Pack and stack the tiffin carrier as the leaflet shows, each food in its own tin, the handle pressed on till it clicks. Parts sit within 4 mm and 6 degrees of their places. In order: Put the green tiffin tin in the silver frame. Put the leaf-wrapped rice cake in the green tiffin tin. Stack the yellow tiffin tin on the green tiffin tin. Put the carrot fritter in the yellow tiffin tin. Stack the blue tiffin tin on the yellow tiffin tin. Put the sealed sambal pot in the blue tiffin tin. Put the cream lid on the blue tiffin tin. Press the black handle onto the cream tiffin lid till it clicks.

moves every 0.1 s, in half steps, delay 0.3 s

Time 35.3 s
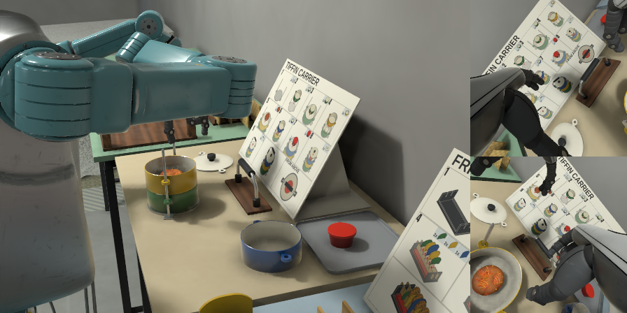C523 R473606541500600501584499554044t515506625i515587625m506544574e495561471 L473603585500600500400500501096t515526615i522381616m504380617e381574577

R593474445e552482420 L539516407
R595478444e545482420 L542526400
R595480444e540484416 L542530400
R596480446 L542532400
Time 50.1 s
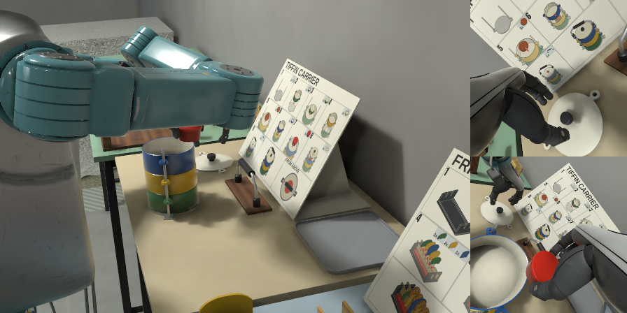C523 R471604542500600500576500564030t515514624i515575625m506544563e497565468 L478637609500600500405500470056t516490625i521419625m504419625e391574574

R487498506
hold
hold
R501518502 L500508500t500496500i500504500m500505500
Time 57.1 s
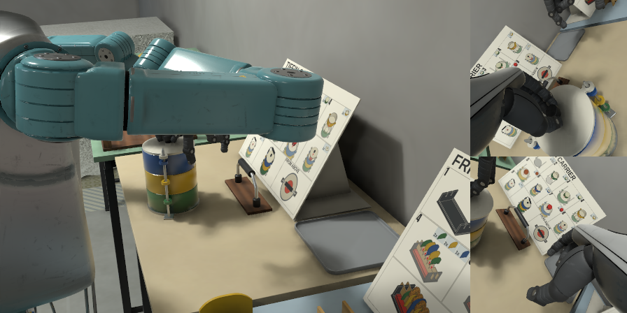C523 R484603505500600500576500565044t515506624i515587625m506544574e517559437 L458611550502600499401502514016t515470624i522438625m504440624e366565581

L500500500t500496499i501503499m500501500
Lt499500500i501500500m499500500
L500498500t500501500i501499500m499499500
L500494500t500502500i500498500m500498500
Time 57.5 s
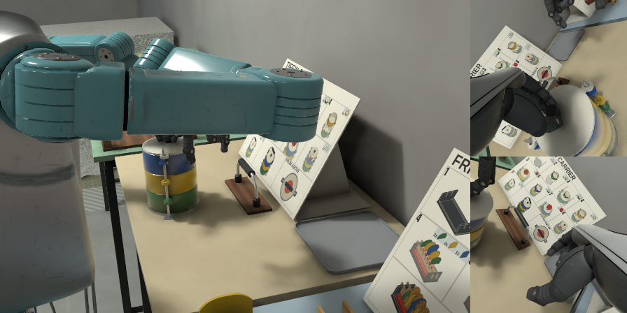C523 R484603505500600500576500565044t515506624i515587625m506544574e517559437 L458611550502600499401502514016t515470624i521438625m504440625e366565581

L503472501500498500500t500502500i500498500m500497500
L508450502502496499500t500506500i500494500m500492500
L532452505502490496500t500505500m500492500
L559472509501484494500i499495500
L584504514500476493500t500501500
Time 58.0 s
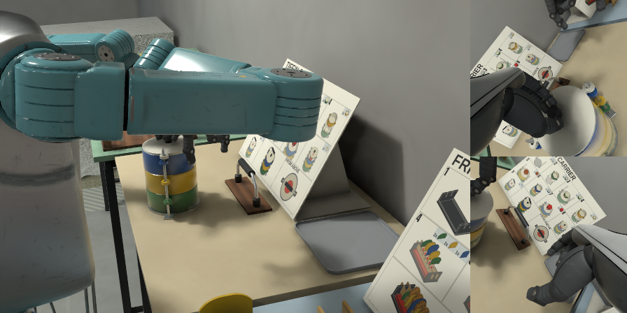C523 R483604505500600500576500565044t515506624i515587625m506544574e517559437 L458608550501600499401502514021t515472624i522435625m504438625e366564581

L595532516501472490500
L597552515502472489500
L594558514502472489500e570538472
L593564513502472489500e569538466
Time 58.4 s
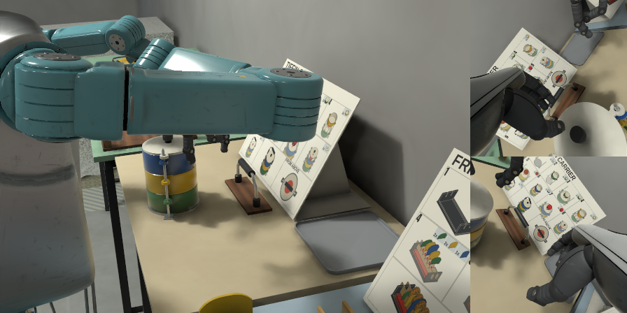C523 R483603505500600500576500565044t515506624i515587625m506544574e517559437 L467602551505600500400505505032t515477624i521430625m504430625e376564581

L588564513502474489500
L573556512503478491500
L552542509502484492500
L528524506501492494500
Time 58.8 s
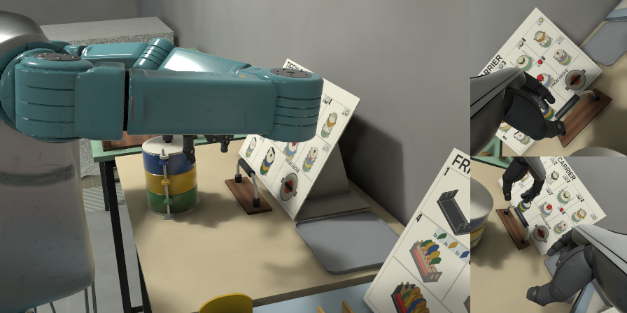C523 R483604505500600500576500565044t515506624i515587625m506544574e517559437 L487612554511599502402511485033t515477624i521429625m504430625e392572575

hold
hold
L500502500
L500504500t500499500
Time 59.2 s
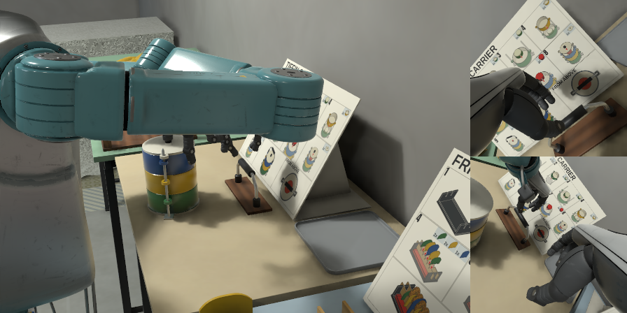C523 R484603505500600500576500565044t515506624i515587625m506544574e517559437 L501622557516599504406516471033t515477624i521429625m504430625e400578568

L500520500t500495499i500503499m501501500
L500538500t500499500i500502500
L500544500t500496500i500503500m500501500
L499540498t501493499i500504500m500502500
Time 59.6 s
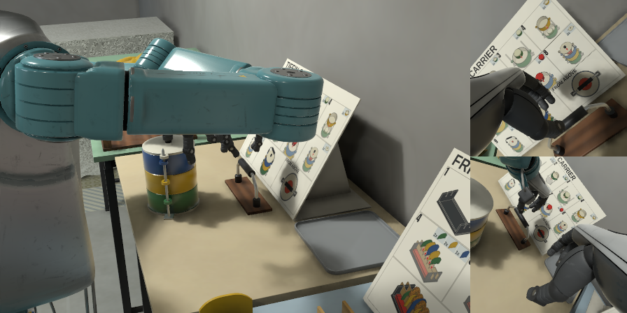C523 R484603505500600500576500565044t515506624i515587625m506544574e517559437 L502623557517599505406517471032t515477624i521429625m504430625e400578568

L499524498t500501500i500499500m500500501
Li500498500
Lm500499500
L501500502500498500500
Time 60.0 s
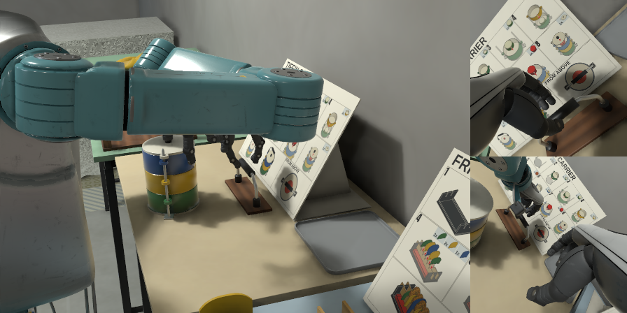C523 R484603505500600500576500565044t515506624i515587625m506544574e517559437 L502631557516599505406517471026t515473624i521432625m504431625e400582566

hold
hold
L500502500t500498500i500502500m500502500
L500504500t500495500i500504500m500505500
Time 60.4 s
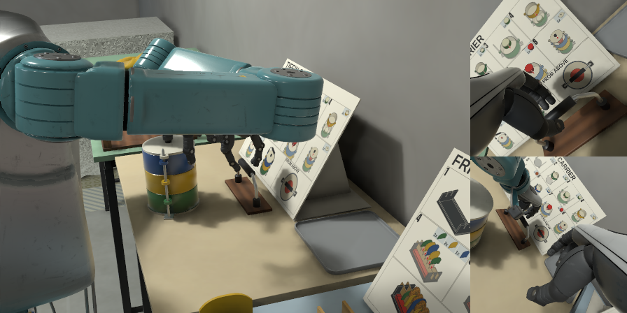C523 R484603505500600500576500565044t515506624i515587625m506544574e517559437 L502632557517598505406517471030t515475624i521431625m504431625e400583566

Li500504500
Lt500496500i500504500m500505500
Lt500496500i500504500m500505500
Li500504500m500505500
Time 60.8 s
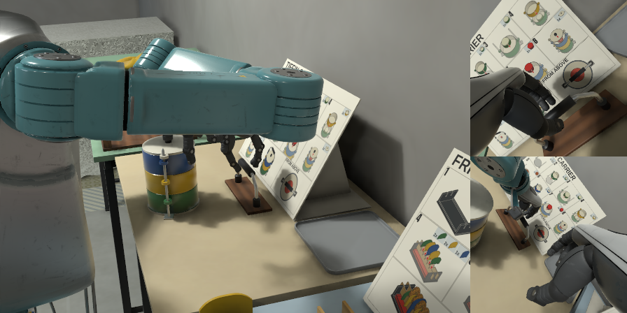C523 R484603505500600500576500565044t515506624i515587625m506544574e517559437 L502633557516599505406517470026t515474624i521432625m504432625e400583566

Lt500497500i500505500m500505500
Lt500501500i500505500m499500500
Li500505500m500499500
Lt500496499i500501499m500502499
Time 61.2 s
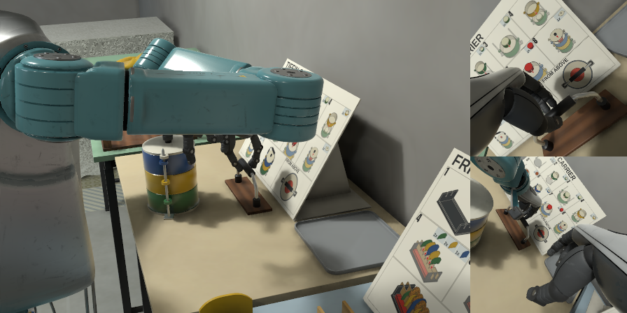C523 R484603505500600500576500565044t515506624i515587625m506544574e517559437 L502633557517599505406517470016t515469624i521438625m504439625e400583565

Lt501489497i500504498m500504498
L500498500t502483495i500507497m500506498
L500484500t502484495i500509497m500506498
L500462500
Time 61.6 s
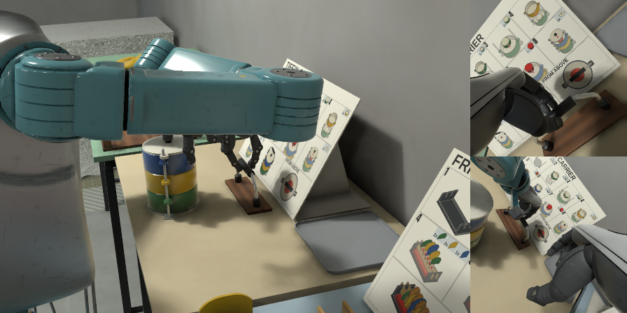C523 R484603505500600500576500565044t515506624i515587625m506544574e517559437 L502633557517598505406517470015t515470624i521440625m504439625e400583566

L497432499t501486496i499509497e499464520
L492408498500502500500
L481396496500506500500
L468398495500508500500
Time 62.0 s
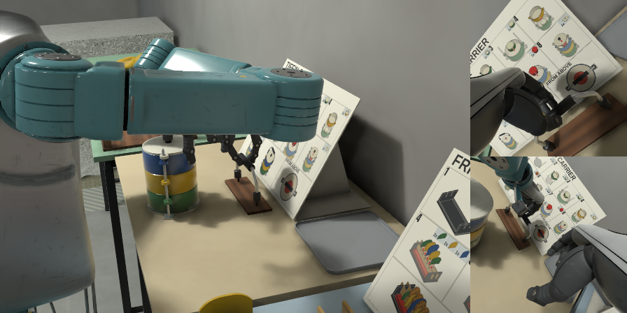C523 R484603505500600500576500565044t515506624i515587625m506544574e517559437 L502628557517598505406517470012t515468624i522440625m504440625e400582566

L451406492500510500500
L436414490501514502500
L420426488499518503500e436458533
L409442486498520501500e423462532
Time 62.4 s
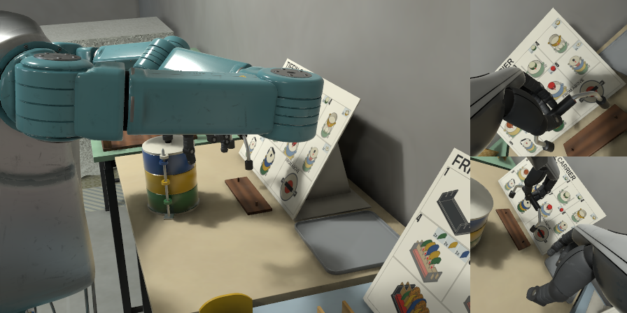C523 R484603505500600500576500565044t515506624i515587625m506544574e517559437 L497606556517598505405518474012t515468624i521440625m504440625e398572572

R500500500 L401458484498522501500
L398472484498524501500
L406482486500522500500
L419490487499518503500
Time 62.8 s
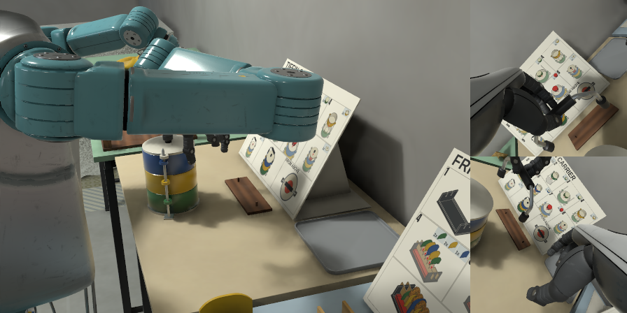C523 R483604505500600500576500565044t515506624i515587625m506544574e517559437 L479592553518598503403518487012t515468624i521440625m504440625e384564579

L446496491499512503500
L468500495498508501500
L484500498
L492500498
